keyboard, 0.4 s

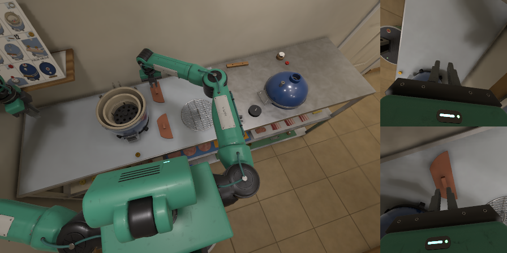R -221 855 659, 0 100 0, 98 0 22, 15. L -660 659 363, 0 100 -1, -50 1 86, 19. Base. Camera 940, -1 91 41, 100 1 0

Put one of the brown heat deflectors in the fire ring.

R> d1 f4 w2 q3
